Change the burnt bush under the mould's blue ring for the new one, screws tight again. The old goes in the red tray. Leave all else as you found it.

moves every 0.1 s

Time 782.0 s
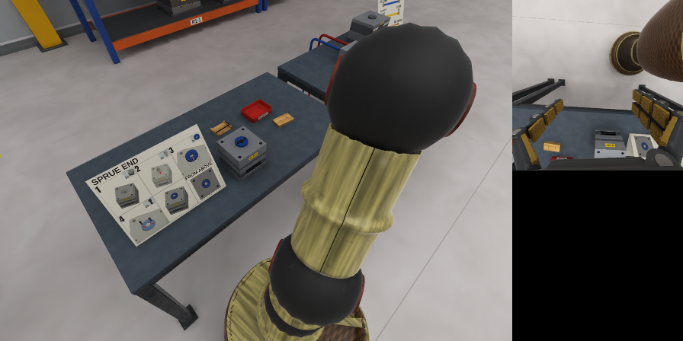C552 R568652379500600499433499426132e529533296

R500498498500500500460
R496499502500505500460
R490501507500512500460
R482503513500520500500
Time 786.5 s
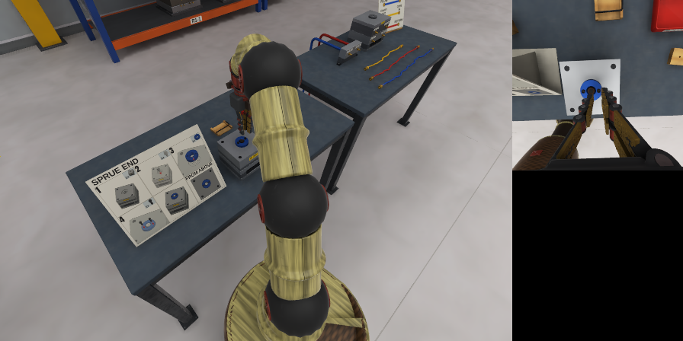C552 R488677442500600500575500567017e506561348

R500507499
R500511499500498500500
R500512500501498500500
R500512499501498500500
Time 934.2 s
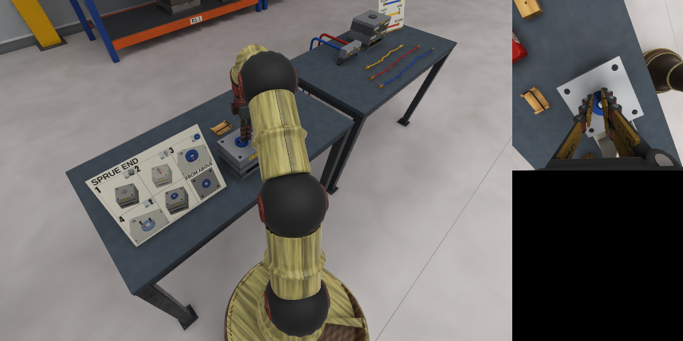C552 R488686443500600500530500405016e505566351

R499498497500442499500
R500499498500441499500
R500500499500446500500
R501500498500457500500
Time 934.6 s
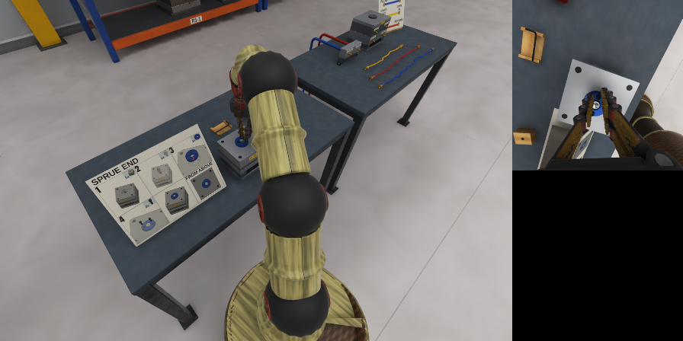C552 R488687443500600500593500463016e505566352

R500500498500472500484
R500499498500486500500
hold
hold
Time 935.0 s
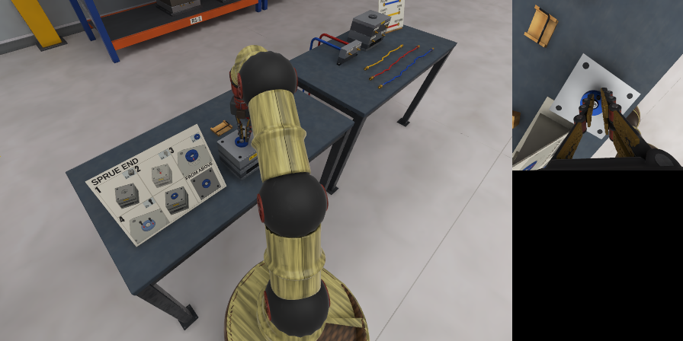C552 R488687442500600500598500481013e505567352

hold
R500498498
hold
hold
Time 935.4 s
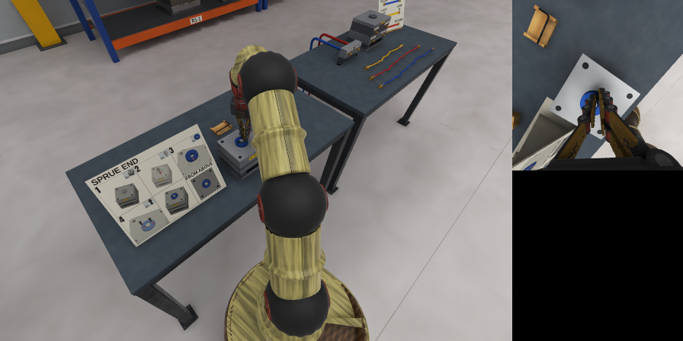C552 R488687442500600500598500480005e505567351

R500498498501505500500
R500498498500512500500
R500498498500526500500
R500498498500543501500
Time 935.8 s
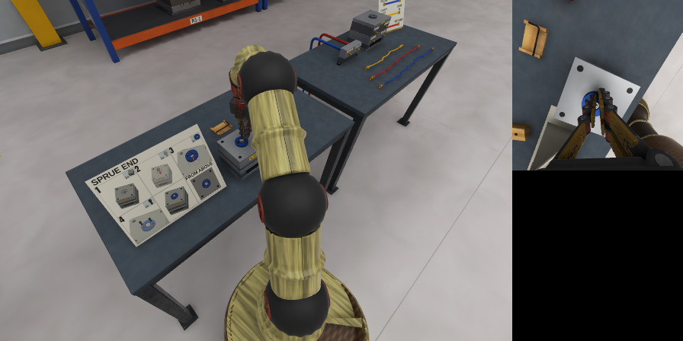C552 R488687442501600500590499456005e505567351

R500498498501554501500
R500498498500558501500
R500498498500559500500
R500498498500560501500
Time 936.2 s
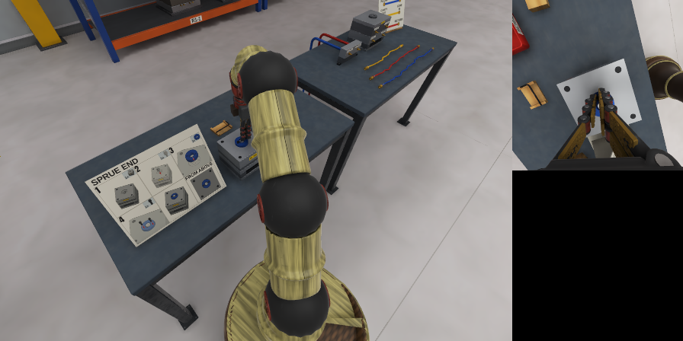C552 R488687442500600500539500408005e505566351

R500498498500560501500
R500498498500559501500
R500498498500559501500
R500498497500559501500
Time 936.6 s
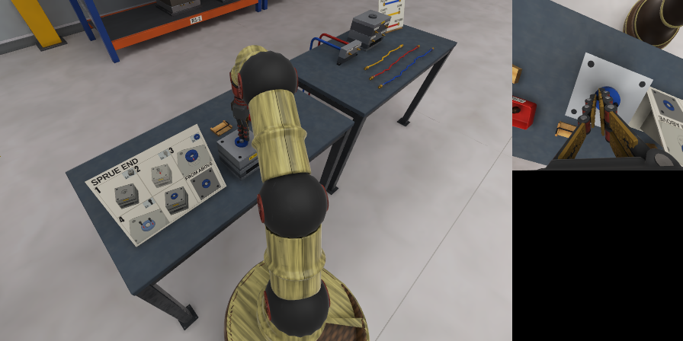C552 R488687443500600501449501414005e505566351

R500498497500559501500
R500498497500559501500
R500498497500559501500
R499498497500560501500
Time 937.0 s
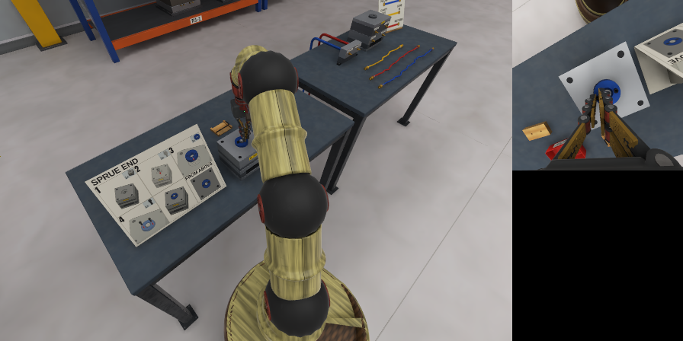C552 R489687442500600501405501470005e505566351

R499498497500560501500
R499498498500559501500
R499498498500559501500
R499498498500559501500
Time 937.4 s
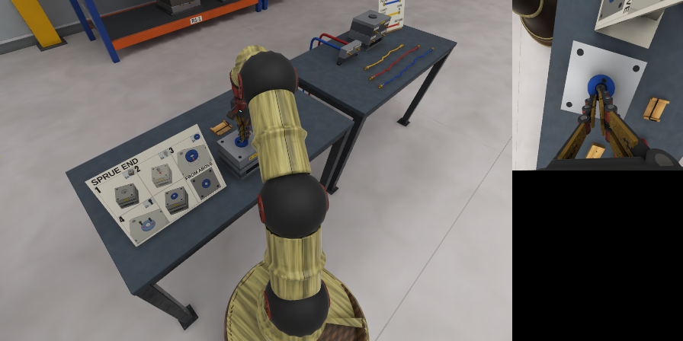C552 R489687442501600500419500559005e505566351

R499498498500559501500
R499497498500559501500
R499497498500559501500
R499497498501559501500
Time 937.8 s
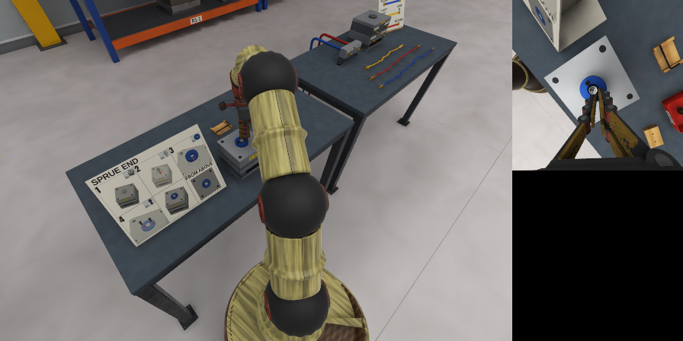C552 R488687442500600500490500599005e505566351

R499497498501547500500
R499497498500525500500
hold
hold
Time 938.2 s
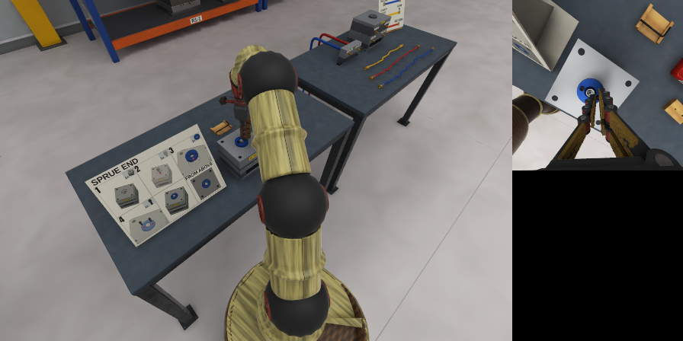C552 R488687442501600500522500598006e505566351

R500498498500500500510
hold
hold
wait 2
R500498499
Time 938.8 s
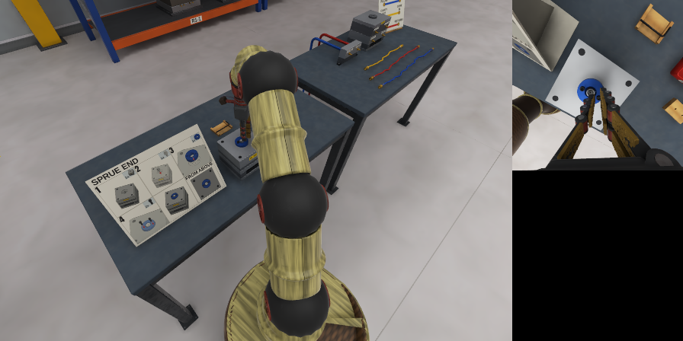C552 R488687442501600500522500598012e505566351

hold
hold
R500498498
R500493498501498500500
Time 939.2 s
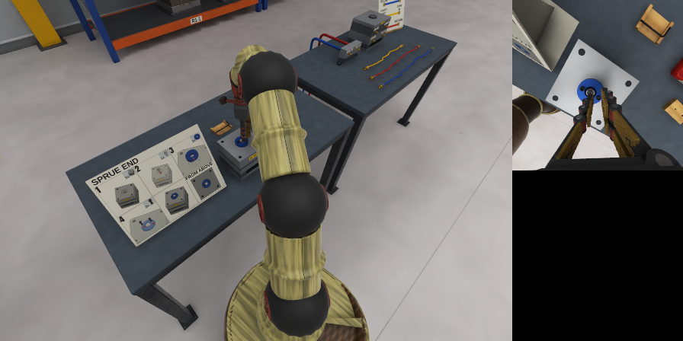C552 R488687442501600500522500598016e505566351

R500489498501494500500
R500489499500488500500
R500493499500481500500
R501497499500474500500
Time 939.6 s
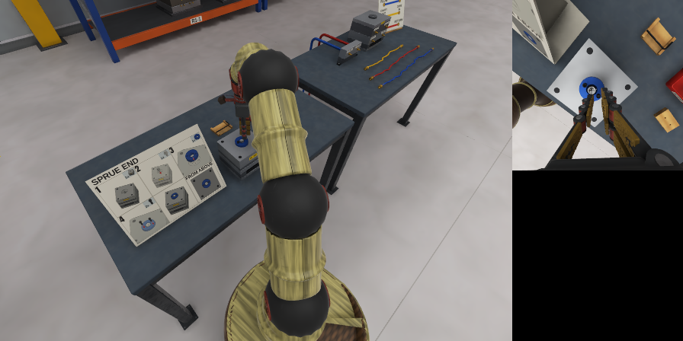C552 R488684442500600500506500600016e505565350

R500497499500468500500
R500496498500461500500
R499495498500455500500
R498496496500449500500
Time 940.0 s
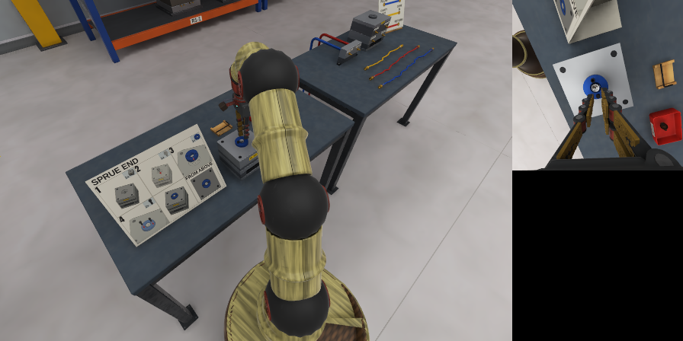C552 R488683442500600500454500589016e505565350

R497497496500446499500
R497498495500444499500
R496498495500444500500
R496498495500444500500
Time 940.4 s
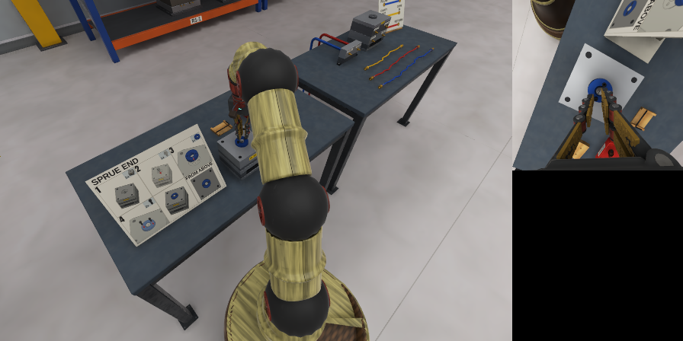C552 R487683441500600500405500531016e505564349

R497498496500444500500
R497498496500444499500
R496498495500444499500
R496498495500444500500
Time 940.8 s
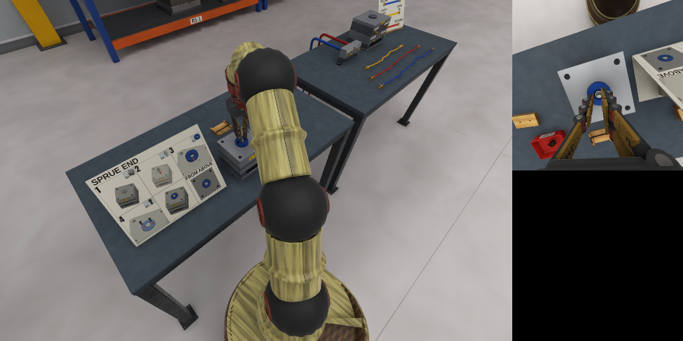C552 R485683440500600500411501454016e504563348

R496498495500444500500
R497498495500444500500
R496497495500444499500
R496497496500444499500
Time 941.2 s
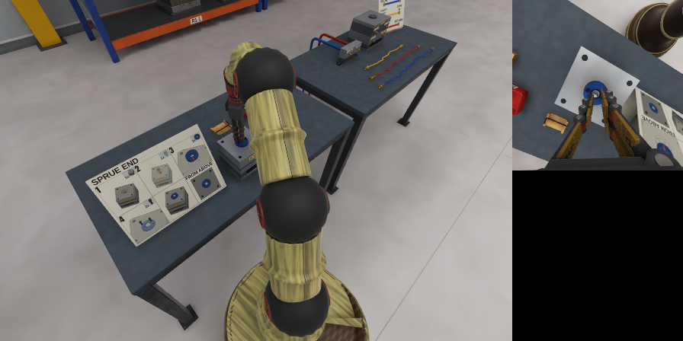C552 R483683438500600500481500402016e503563347

R496497496500445500500
R497498496500447500500
R498498496500451500500
R497498496501455500500
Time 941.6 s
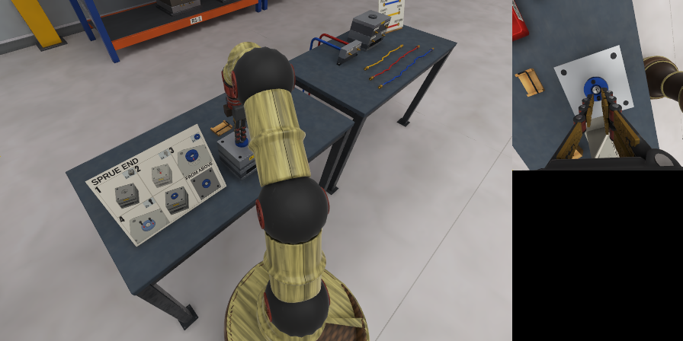C552 R482683437500600500544500410016e503563347

R497498496501459500500
R497498496500464499500
R498498497500468499500
R498498497500473500500
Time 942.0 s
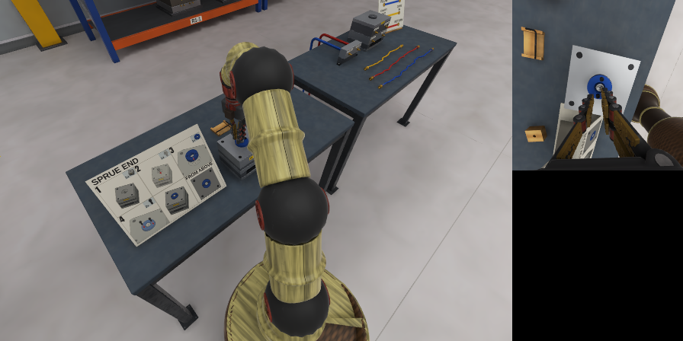C552 R481683436501600501586500449016e502562346

R499498497500477500500
R499498497500482500500
R499498498500486500500
R500498498500492500500
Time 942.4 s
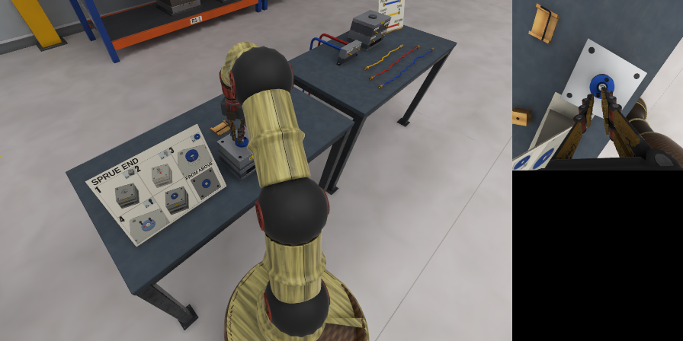C552 R481683436500600500596500472016e502562346

hold
hold
hold
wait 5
R500501499500495500500
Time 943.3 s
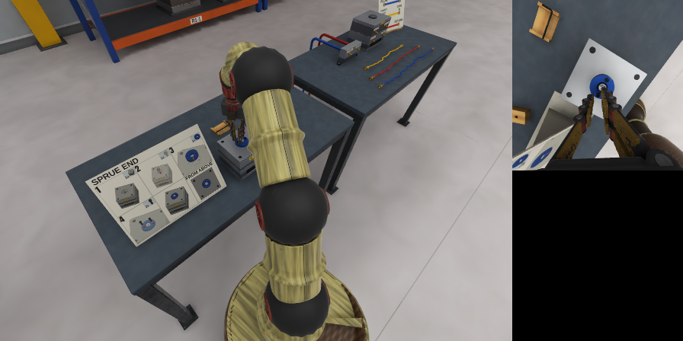C552 R481683436500600500596500473016e502562346

R500504499500491500500
R500506499500492500500
R500505499501495500500
R500503498
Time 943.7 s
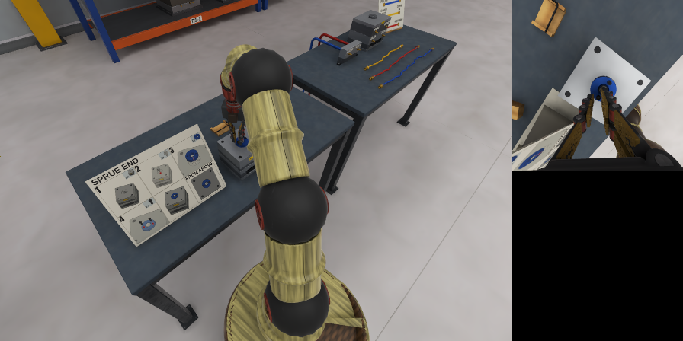C552 R481686436500600501598500483016e502563347

R500501497
R500500498
hold
R500499499500500500484
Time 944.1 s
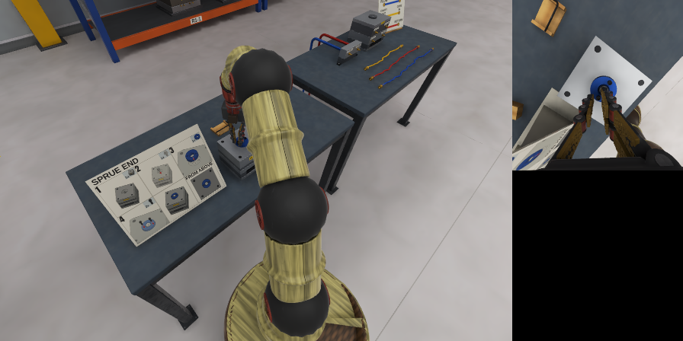C552 R481686436500600501599500483016e502563347

hold
hold
hold
hold
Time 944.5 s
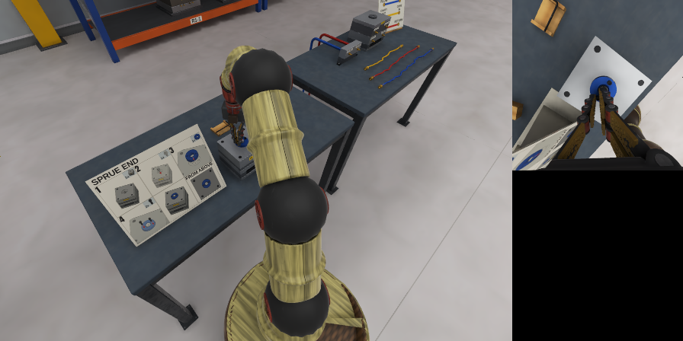C552 R481686436500600501599500483006e502563347

hold
hold
hold
R500498498500502500500
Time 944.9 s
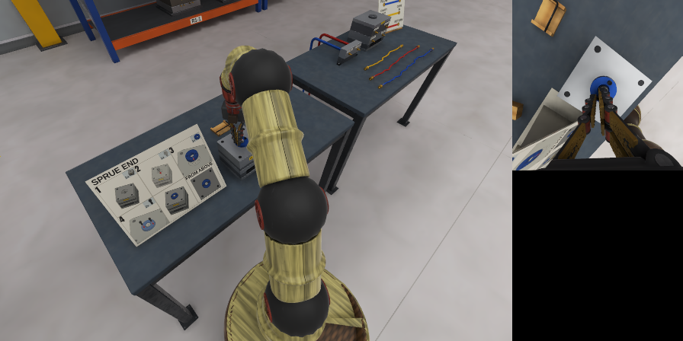C552 R481686436500600501598500483005e502563347

R500498498500513500500
R500498498500527501500
R500498499500542501500
R500498499500552501500
